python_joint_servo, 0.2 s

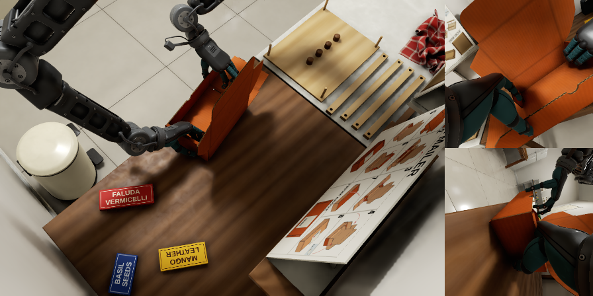R joints -21 54 -52 91 -33 27 -15, 139 -197 20, 52 36 -77, -44 89 11, 13, tips 13 32 124, 21 59 124, 4 61 126, -13 61 122. L joints -34 6 -75 79 -76 -89 119, -6 -27 65, 14 7 -99, -91 -39 -16, 75, tips 17 -2 126, 20 -73 125, 4 -113 121, -12 -82 121. Torso joints 598. Base. Camera 580 -443 1079, -34 27 -90, 53 84 5
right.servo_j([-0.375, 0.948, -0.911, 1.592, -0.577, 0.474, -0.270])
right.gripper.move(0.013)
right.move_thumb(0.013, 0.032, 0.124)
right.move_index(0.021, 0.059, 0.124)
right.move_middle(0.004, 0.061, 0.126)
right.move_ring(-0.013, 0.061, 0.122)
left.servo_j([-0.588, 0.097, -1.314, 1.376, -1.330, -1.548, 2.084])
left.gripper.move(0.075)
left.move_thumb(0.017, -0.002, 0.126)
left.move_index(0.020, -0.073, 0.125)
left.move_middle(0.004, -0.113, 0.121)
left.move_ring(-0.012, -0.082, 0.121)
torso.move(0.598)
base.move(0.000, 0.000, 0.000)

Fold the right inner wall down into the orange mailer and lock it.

right.servo_j([-0.409, 0.894, -0.852, 1.528, -0.569, 0.520, -0.388])
right.gripper.move(0.014)
left.servo_j([-0.591, 0.125, -1.296, 1.416, -1.272, -1.500, 2.063])
left.gripper.move(0.060)
left.move_thumb(0.015, -0.008, 0.127)
left.move_index(0.020, -0.074, 0.125)
left.move_middle(0.004, -0.088, 0.125)
torso.move(0.596)
